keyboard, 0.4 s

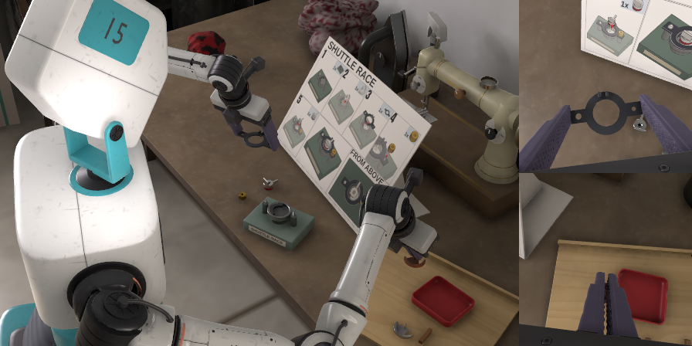R 313 1075 1067, 37 84 40, 72 0 -69, 4. L -8 1077 1450, 24 90 35, 83 0 -56, 96. Camera 1189, 0 63 77, 100 0 0

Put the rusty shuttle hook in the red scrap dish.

R> d50 f29 s36 e13 x4 L> x10
